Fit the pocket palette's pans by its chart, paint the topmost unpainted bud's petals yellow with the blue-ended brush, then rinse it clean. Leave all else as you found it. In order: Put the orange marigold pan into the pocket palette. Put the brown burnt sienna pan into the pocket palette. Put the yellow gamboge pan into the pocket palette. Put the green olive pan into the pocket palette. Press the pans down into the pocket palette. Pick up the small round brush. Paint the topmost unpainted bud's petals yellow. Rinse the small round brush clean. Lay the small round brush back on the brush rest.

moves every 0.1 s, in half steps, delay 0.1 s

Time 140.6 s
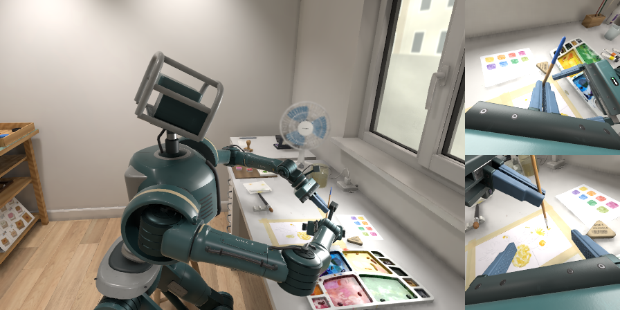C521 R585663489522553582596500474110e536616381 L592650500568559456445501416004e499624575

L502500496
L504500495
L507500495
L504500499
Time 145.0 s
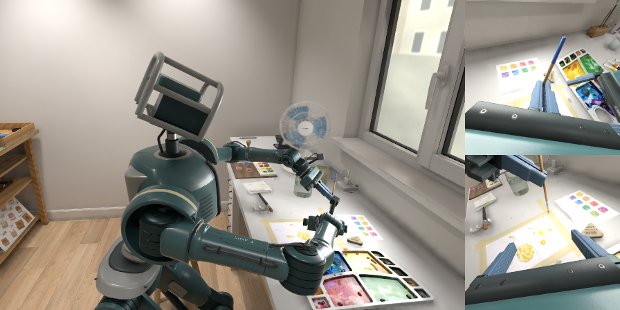C521 R584653483523553582596500473110e536610376 L597638508571559462452500412004e501620575

R496432413500522500500 L519434594500476500500
R502452404500530500500 L518436592500478500500
R502468411500530500500e461390461 L514448580500480500500
R500478430500524500500 L512464567500484500500
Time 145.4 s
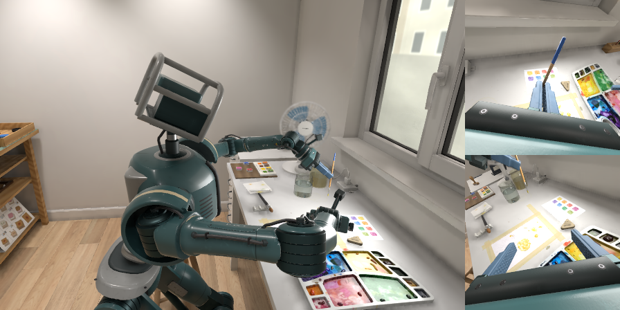C521 R584640465537552577590499457110e531588362 L601624527576559473467500406004e496614578

R501484441501522502500 L511472558500484500500
R503482434503524501500 L513472564500484500500
R504474417502530499500e457536427 L516470586502478499500
R504470400501536497500e446528425 L518472604502474499500
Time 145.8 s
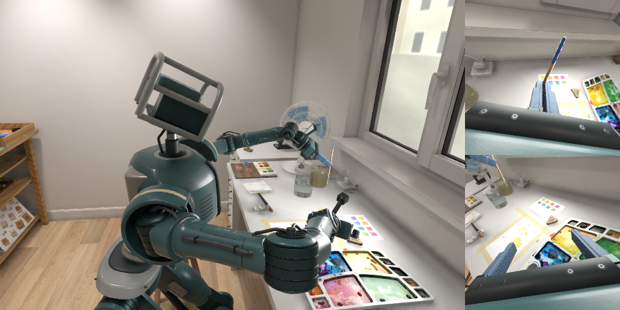C521 R584636451549552570582500443110e524586351 L603618541579559482478500402004e495611579

R503468391502540499500e440518430 L521478615500472500500
R502470390500540500500e438510438 L522486616500472500500
R503470391500540500500e439504447 L521492619500472500500
R503468388500540500500e438502453 L521494619502470499500
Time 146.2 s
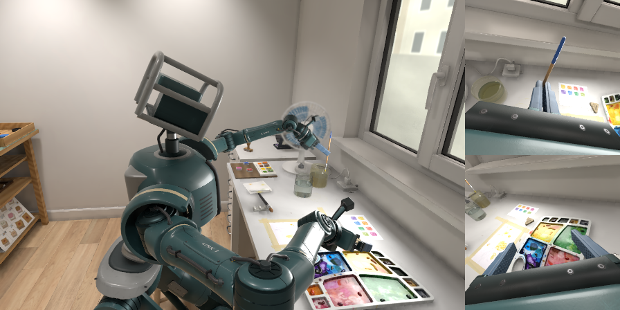C521 R584629429567551553562500422110e512590336 L607614565581559498498500400004e494609580

R502468390502538499500e437498458 L520494617502470499500
R501470392502538499500 L521496619502470499500
R500474408500532500500 L520498620500470500500
R500480430500524500500 L519510608500472500500
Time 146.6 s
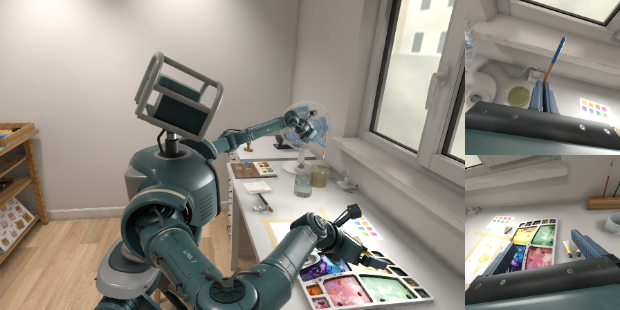C521 R585623406580550534539500408110e499590327 L611613589579559515519500402004e496609579

R501490463500514500500 L515540577502480499500
L509572545502488499500
L504592519
L502594506
